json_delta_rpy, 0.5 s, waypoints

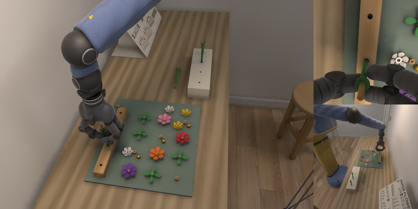R 849 135 91, 1 2 -100, -97 -22 -1, 0, tips 0 -13 158, 15 9 160, -15 6 159. Base. Camera 427 575 817, 31 -63 -71, -92 -38 -6

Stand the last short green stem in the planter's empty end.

{"arm": {"position": {"x": -2.9, "y": -4.1, "z": 18.8}, "rotation": {"roll": 0.0, "pitch": 0.1, "yaw": 0.0}, "thumb": {"thumb_x": 0.0, "thumb_y": 2.3, "thumb_z": -1.4}, "index": {"index_x": 0.0, "index_y": -2.2, "index_z": -1.3}, "middle": {"middle_x": 0.0, "middle_y": 0.5, "middle_z": 0.4}}}
